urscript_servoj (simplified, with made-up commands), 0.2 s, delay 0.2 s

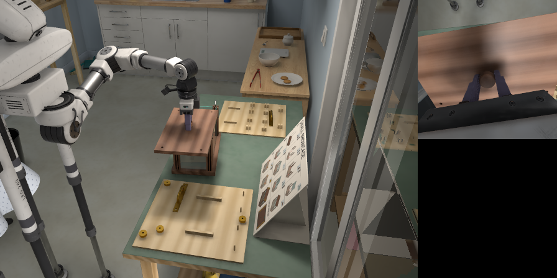R joints -86 108 80 110 69 93 -33, 634 210 274, 0 0 -100, -12 99 0, 31. Torso joints 649. Base. Camera 927 -917 965, -16 82 -55, 98 18 -1
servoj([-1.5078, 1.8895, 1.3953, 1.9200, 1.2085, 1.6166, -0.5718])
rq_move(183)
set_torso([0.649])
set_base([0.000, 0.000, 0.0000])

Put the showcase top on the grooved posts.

servoj([-1.6669, 1.8583, 1.3869, 1.8648, 1.2381, 1.6546, -0.3789])
rq_move(254)
set_base([0.000, 0.000, 0.0001])
